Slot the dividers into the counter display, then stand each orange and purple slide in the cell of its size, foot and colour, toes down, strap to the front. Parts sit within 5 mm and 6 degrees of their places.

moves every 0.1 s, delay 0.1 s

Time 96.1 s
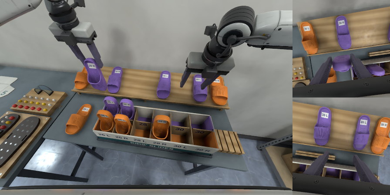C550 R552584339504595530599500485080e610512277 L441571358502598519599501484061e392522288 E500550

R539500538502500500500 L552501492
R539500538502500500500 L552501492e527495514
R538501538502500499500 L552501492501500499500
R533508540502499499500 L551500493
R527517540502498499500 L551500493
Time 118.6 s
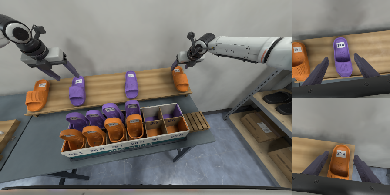C550 R552602399491582557599500515084e590528295 L396591362494594534598499520083e373528269 E500550

R499520510
R498522511
R499515509501500500478
R499507506
R499502504500500500479
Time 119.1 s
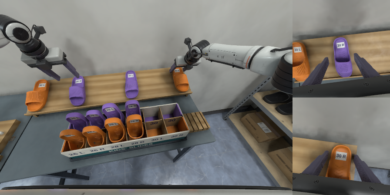C550 R552611403491582557599500515084e585535297 L396591362494594534598499520083e373528269 E500550

hold
hold
hold
hold
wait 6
R501487495496500499500
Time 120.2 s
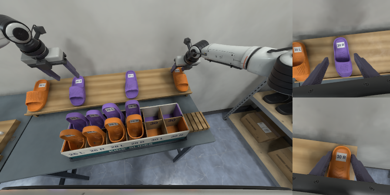C550 R551611404491582557599500515064e584536298 L396591362494594534598499520083e373528269 E500550

R502473488491500498500
R503464481488500498500
R504464473486500498500
R506468467485499498500
R506473462485499498500
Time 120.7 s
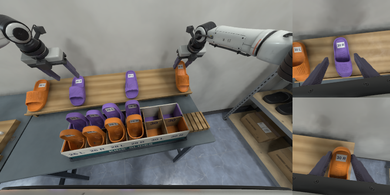C550 R553597396494590542599500515064e584527297 L396591362494594534598499520083e373528269 E500550

R506480459486499497500
R507488459487500497500
R506496466489500498500
R505499475491500499500
R503492485
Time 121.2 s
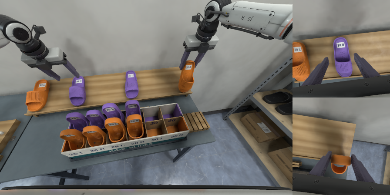C550 R556586376497598520599500516064e589518294 L396591362494594534598499520083e373528269 E500550

R500481491
R494470485e507480490
R488467474501500500500
R485472464502500500500
R483480459502500500500
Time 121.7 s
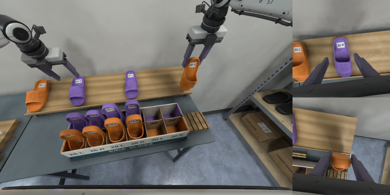C550 R554575365497599517599500516064e594510289 L396591362494594534598499520083e373528269 E500550

R481489457502500501500
R480496455
R479500454501500501500e513492486
R479501454502500501500e509491487
R480501454e507492489
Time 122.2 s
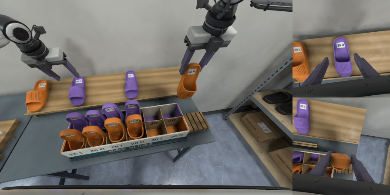C550 R543569341497598521599500516064e604504280 L396591362494594534598499520083e373528269 E500550

R480500454501500501500e503492492
R480500456501500501500e501491494
R481501460501500501500
R486504470
R492506482500499500500
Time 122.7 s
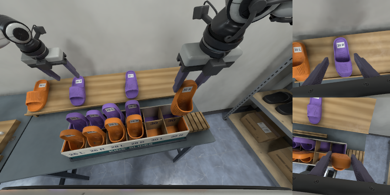C550 R532569317496597525599500516064e606499275 L396591362494594534598499520083e373528269 E500550

R496505492
hold
hold
hold
R499509500 L497512514
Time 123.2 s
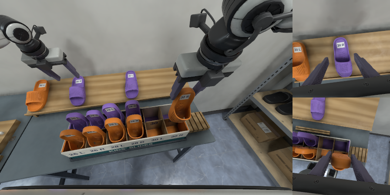C550 R530571312496597525599500517064e605499275 L396591362494594534598499520083e373528269 E500550

R498519500501500500500 L495526528
R498527501 L495536533
R499530501500500501500e500510506 L496538530
R499530500e499510506 L497533520
R499529500500500501500e498512508 L498525510501500501478
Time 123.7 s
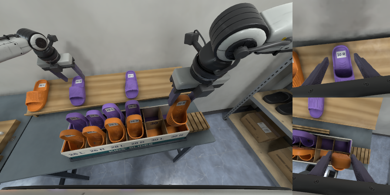C550 R529582312496597526599500517064e604502278 L394605375494594533598499520083e381533279 E500550

R499527500e498512508 L498514506
R500524500e497511507 L499505504500500500479
R500519500e498508505 L500501502
R500513500
R500507500
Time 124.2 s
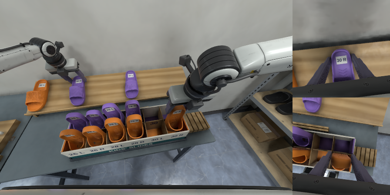C550 R529596312495597526599501517064e603508282 L393612378494594533598499520065e384537283 E500550

hold
hold
hold
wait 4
R500500500500500500503 L501486495498501500500
R500500500500500500506 L502472488496501500500
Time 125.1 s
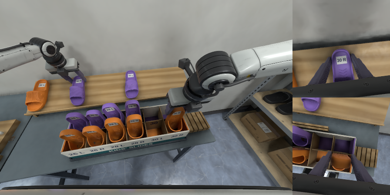C550 R529598312495596526599501517064e603509283 L394611378494594533598499520063e384537283 E500550

L504464479495501499500
R500500500500500500508 L506464471494501499500e488480486
L507467466494501499500
L508472462493501499500
L508480459493501499500
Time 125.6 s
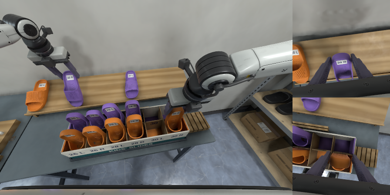C550 R529598312495596526599501517072e603509283 L396592364496597524598500518064e378528276 E500550

R500497500 L508488459494501499500
R500482499 L507496465494501499500
R501466500 L505499473495500499500
R504460509502501499500 L503492484
R508463520504501500500 L501481492498500499500
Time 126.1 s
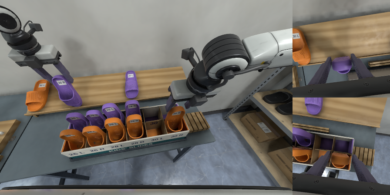C550 R530588313495596526599501516072e604506280 L400585346497599517599500517064e372526267 E500550

R514480534507500501500 L501464493e500486496
R519497546509500501512e511507494 L505456487500500500500
R520505551510501501500e509510497 L516467479501500501500
R519506552511501502500e508512498 L527485475501500500500
R520506552511501502500e508513499 L540496485501500500500
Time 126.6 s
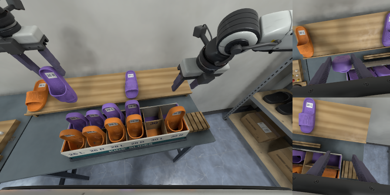C550 R538581335494591540599500515072e609506276 L405568338497598517599500517063e371520264 E500550

R520505551510501502500e506513501 L550499498
R521506552510501501500e504513502 L555501507
R520507552511500501500e502513503 L555502509
R519506551511500502500e501513504 L554501509501500499500
R520505551511501502500e499513506 L553500509
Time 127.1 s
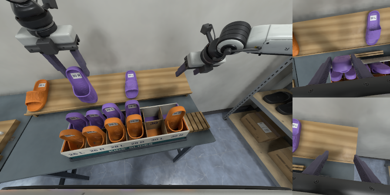C550 R550584363491582557599500514084e612513277 L432568338496598518599500517063e379516274 E500550

R520505551511501502500e496513508 L553500510
R519506551511500502500 L553501510501501500500
R515509549509500501500 L553501509
R510513544507501501500 L553500509
R504515533505501501500 L553500510
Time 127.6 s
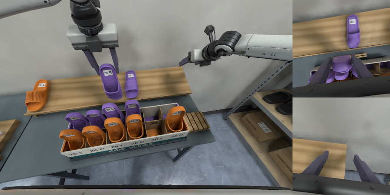C550 R560588390490571570599501513084e609521282 L462568343496598519599501516063e399512290 E500550

R500514521 L553500510501500500500e546494517
R498508510 L553500509e548494514
L553500509e548498511
R499500500 L553501509502500499500e549500508
L554500509e552501504
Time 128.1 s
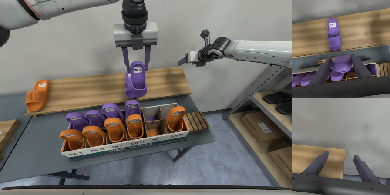C550 R561593398490569572599501513084e603526287 L492569348496598520599501517063e426510299 E500550

L554500508e554503500
L553500504e555503496
L549500492502500500500
L543500479503501500500
L530499466503501500500
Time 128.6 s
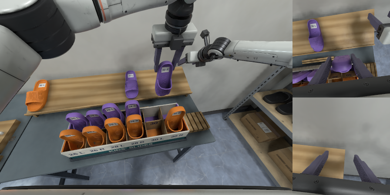C550 R561593398490569572599501513084e603526287 L520569347496597522599501517063e455512298 E500550

L516500459502500500500
L506503466
L502506478501500500500e494495500
L501504490
L500501497
